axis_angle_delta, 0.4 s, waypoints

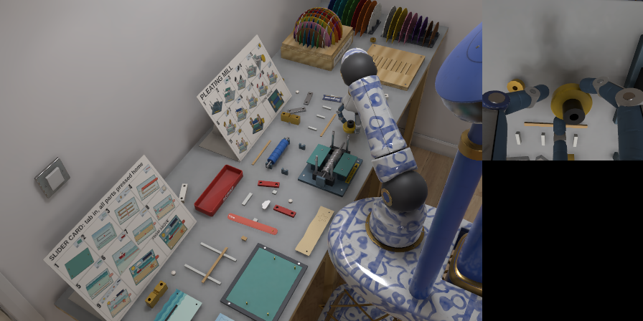R 362 -436 60, -1 -1 -100, 44 90 -1, 51, tips 0 -28 144, 33 14 146, -33 14 146. Base. Camera -65 815 1290, 42 -54 -73, -84 -53 -9

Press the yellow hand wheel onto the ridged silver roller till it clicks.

position: -1.9 8.3 10.1; rotation: -0.30 0.09 0.95 20.2; gripper: 3.6; thumb: 0.0 0.0 0.0; index: -1.3 -0.2 -0.3; middle: 1.3 -0.3 -0.3
base: 0.0 0.0 0.0
